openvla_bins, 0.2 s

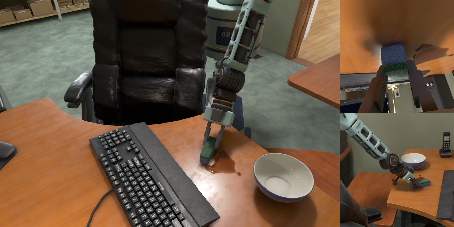R 127 112 828, -28 96 -2, 90 26 -36, 28. Camera 624, -3 -78 -63

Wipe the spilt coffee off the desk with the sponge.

128 128 128 128 128 128 59
